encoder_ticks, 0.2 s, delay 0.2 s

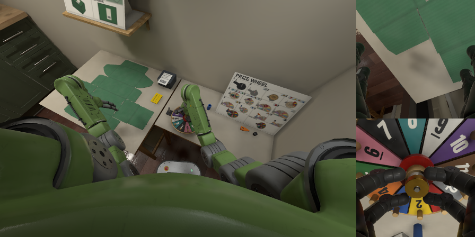R joints -24 7 14 90 121 146 111, 460 -28 71, 0 -1 -100, 83 56 -1, 20, tips 18 -18 131, 18 17 131, -18 17 131, -18 -16 130. L joints 42 -12 69 52 125 141 -147, 399 485 146, 0 0 -100, 64 -77 0, 126, tips 18 74 147, 18 -74 147, -18 -74 147, -18 74 147. Torso joints 727. Base. Camera 95 6 792, 43 3 -90, 8 -100 0
1772,2133,2212,3071,3424,3712,3316,20,18,-18,131,18,17,131,-18,17,131,-18,-16,130,2529,1915,2839,2640,3471,3657,372,126,18,74,147,18,-74,147,-18,-74,147,-18,74,147,727,0,0,2048

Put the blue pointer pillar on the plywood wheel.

1772,2133,2212,3069,3425,3711,3318,23,18,-19,130,18,20,131,-18,20,131,-18,-19,131,2528,1916,2838,2639,3471,3657,373,126,18,74,147,18,-74,147,-18,-74,147,-18,74,147,727,0,0,2048
